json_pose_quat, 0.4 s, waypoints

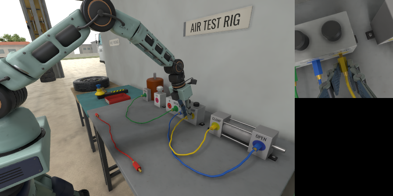R 713 -88 65, 33 -6 -94, -3 -100 5, 18. Base. Camera 186 -521 409, 51 79 -34, 83 -55 -5
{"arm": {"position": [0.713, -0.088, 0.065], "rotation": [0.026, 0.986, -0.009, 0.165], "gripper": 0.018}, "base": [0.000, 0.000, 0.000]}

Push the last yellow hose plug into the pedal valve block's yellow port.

{"arm": {"position": [0.734, -0.088, 0.066], "rotation": [0.026, 0.984, -0.009, 0.178], "gripper": 0.000}}
